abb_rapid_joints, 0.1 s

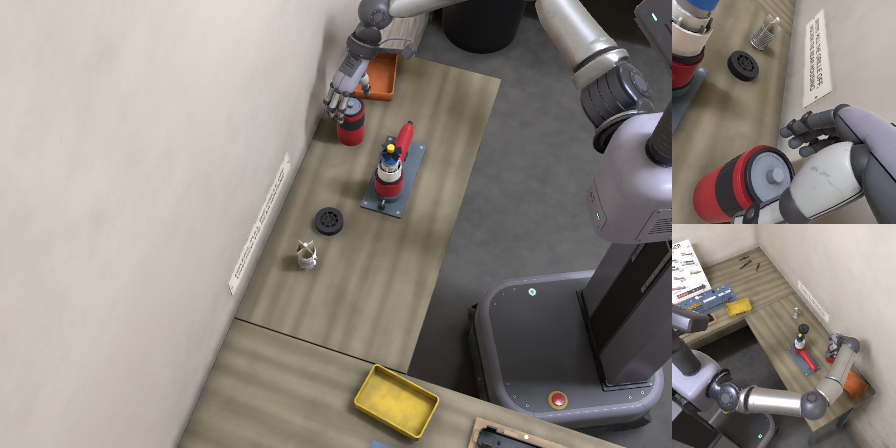R joints 128 69 40 82 -45 -53 -48, 523 -328 116, -4 5 -100, 74 68 0, 74, tips 13 -4 105, 18 83 105, 4 82 105, -10 82 102. Torso joints 712. Camera 627 664 1480, -3 -47 -88, -99 11 -3
MoveAbsJ [128.1,68.5,40.1,82.0,-44.9,-52.7,-48.2], vmax, fine, tool0;
g_MoveTo 73.9;
Set_thumb [13.2,-4.2,104.6];
Set_index [17.9,82.9,105.4];
Set_middle [3.6,81.8,105.4];
Set_ring [-10.2,82.1,102.5];
Set_torso [712.1];

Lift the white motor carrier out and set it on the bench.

MoveAbsJ [126.7,66.4,41.5,76.9,-36.7,-59.1,-43.5], vmax, fine, tool0;
g_MoveTo 75.4;
Set_thumb [12.5,-4.9,104.6];
Set_index [17.9,83.6,105.4];
Set_middle [3.7,82.8,105.3];
Set_ring [-10.1,83.7,102.3];
